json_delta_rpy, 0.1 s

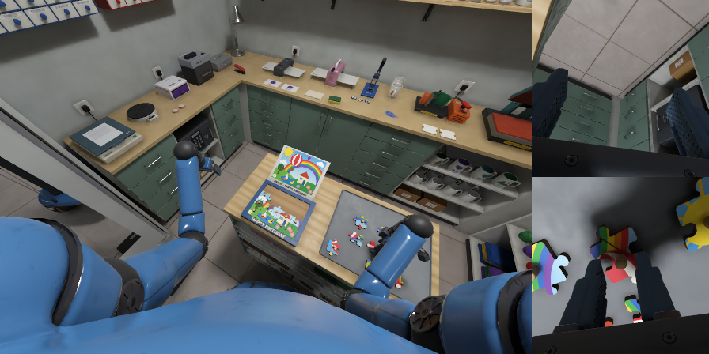R 358 -456 48, 0 0 -100, -77 63 0, 30. L 590 324 168, 35 -1 -94, 3 100 0, 94. Base. Camera 104 7 822, 59 6 -81, 9 -100 0

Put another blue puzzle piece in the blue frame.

{"right": {"position": {"x": -0.4, "y": -0.1, "z": -5.0}}}
